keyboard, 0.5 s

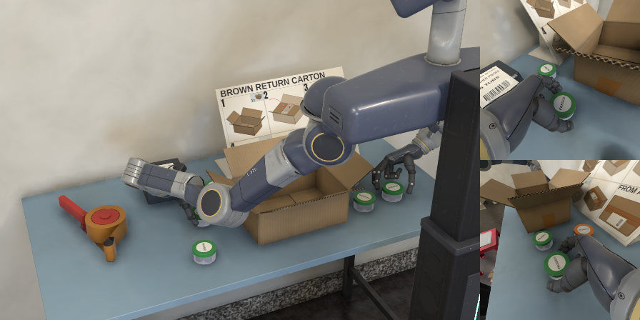R 413 1023 1573, -20 76 -62, -95 0 31, 74, tips 15 3 124, 24 91 125, 6 92 125, -10 40 66, -22 39 60. L -132 1023 1470, 48 86 -16, -31 0 -95, 74, tips 15 -2 125, 24 -91 125, 6 -91 125, -9 -40 66, -21 -40 59. Base. Camera 1053, -1 51 86, 100 2 0

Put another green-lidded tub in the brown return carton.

R> x1 L> r1 s1 x1
